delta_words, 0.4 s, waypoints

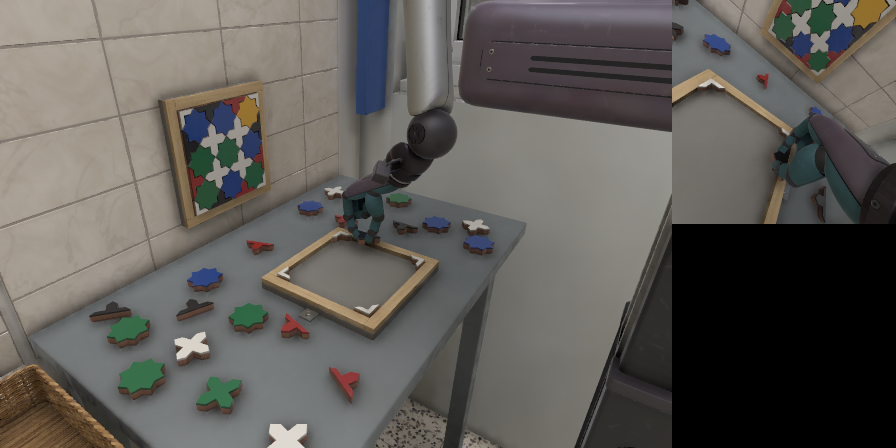R 46 403 725, 0 100 0, -80 0 60, 5, tips 15 32 124, 16 58 125, 6 45 62, -10 42 56, -22 41 51. Base. Camera 449, 0 47 89, 100 1 0

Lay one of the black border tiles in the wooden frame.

R down 14 tipaway 0 close 5t503515495i502486495m500500500r500500500l500501500
